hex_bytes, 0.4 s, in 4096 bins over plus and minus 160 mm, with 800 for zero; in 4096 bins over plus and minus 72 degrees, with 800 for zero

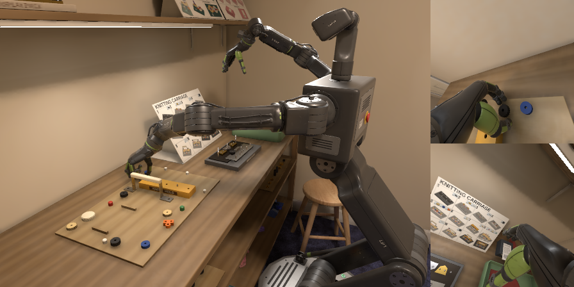R 89 189 1436, 0 100 0, -80 0 59, 96, tips 15 -12 123, 21 106 124, 4 106 125, -13 107 122, -28 104 102. L -311 549 1042, -1 100 0, 100 1 9, 37, tips 15 -21 124, 24 -73 126, 6 -73 125, -10 -40 66, -21 -39 59. Base. Camera 574, -1 37 93, 100 1 0

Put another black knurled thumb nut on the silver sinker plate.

8008008008008008000008008008008008008008008008008008008008008008007FC7FA80D8008008009D4800800800800800800800800800800800800800800800800800800
